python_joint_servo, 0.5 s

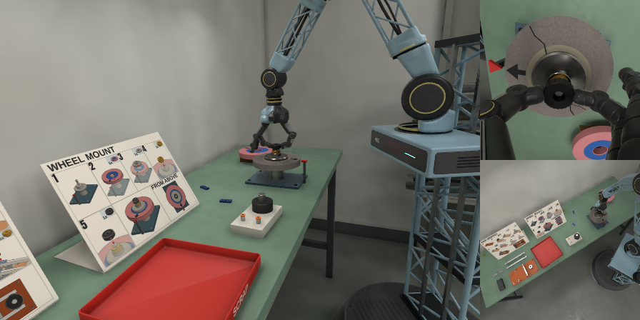R joints 28 22 -2 125 1 32 -14, 504 -260 147, 0 0 -100, 95 -31 0, 36, tips 0 -32 160, 30 94 176, 0 27 159, -30 94 176. Torso joints 555. Camera 636 944 439, 2 -96 -27, -100 0 -6
arm.servo_j([0.491, 0.392, -0.042, 2.185, 0.024, 0.562, -0.236])
arm.gripper.move(0.036)
arm.move_thumb(0.000, -0.032, 0.160)
arm.move_index(0.030, 0.094, 0.176)
arm.move_middle(0.000, 0.027, 0.159)
arm.move_ring(-0.030, 0.094, 0.176)
torso.move(0.555)

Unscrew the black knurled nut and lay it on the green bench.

arm.servo_j([0.693, 0.396, 0.203, 2.185, -0.148, 0.580, -1.065])
arm.gripper.move(0.021)
arm.move_thumb(0.000, -0.016, 0.150)
arm.move_middle(0.000, 0.004, 0.150)
